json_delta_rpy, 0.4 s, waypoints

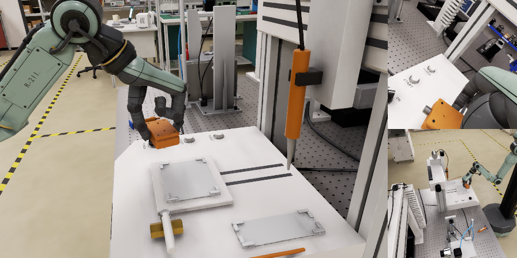R 570 -40 203, 0 1 -100, 97 23 0, 28, tips 20 24 148, 19 87 150, 8 55 76, -13 52 68. Camera 526 -615 472, 17 89 -43, 98 -21 -3

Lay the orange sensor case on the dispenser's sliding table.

{"arm": {"position": {"x": 4.7, "y": -58.0, "z": -3.8}, "rotation": {"roll": -0.5, "pitch": 0.0, "yaw": -11.8}, "grip": 0.11, "thumb": {"thumb_x": 1.1, "thumb_y": 18.3, "thumb_z": -3.8}, "index": {"index_x": 2.6, "index_y": -18.7, "index_z": -3.8}, "middle": {"middle_x": 0.0, "middle_y": 0.1, "middle_z": 0.0}, "ring": {"ring_x": 0.0, "ring_y": -0.6, "ring_z": 0.3}}}
